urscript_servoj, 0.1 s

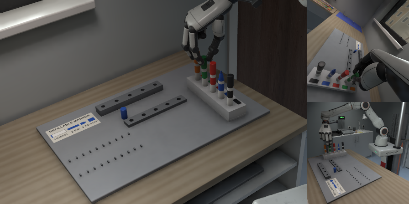R joints 5 34 75 -113 -88 102, 689 85 157, 4 3 -100, 9 100 4, 8, tips 22 50 176, 33 79 178, 8 80 178, -14 59 86, -30 57 78. Torso joints 510. Base. Camera -476 557 858, 80 -20 -56, -30 -95 -9
servoj([0.0923, 0.5918, 1.3120, -1.9762, -1.5360, 1.7778])
rq_move(240)
set_thumb([0.022, 0.050, 0.176])
set_index([0.033, 0.079, 0.178])
set_middle([0.008, 0.080, 0.178])
set_ring([-0.014, 0.059, 0.086])
set_little([-0.030, 0.057, 0.078])
set_torso([0.510])
set_base([0.000, 0.000, 0.0000])

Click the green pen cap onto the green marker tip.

servoj([0.0923, 0.6011, 1.3192, -1.9796, -1.5230, 1.7634])
rq_move(255)
set_thumb([0.024, 0.074, 0.167])
set_index([0.031, 0.066, 0.173])
set_middle([0.007, 0.066, 0.171])
set_ring([-0.014, 0.060, 0.082])
set_little([-0.030, 0.058, 0.075])
set_base([0.000, 0.000, -0.0001])
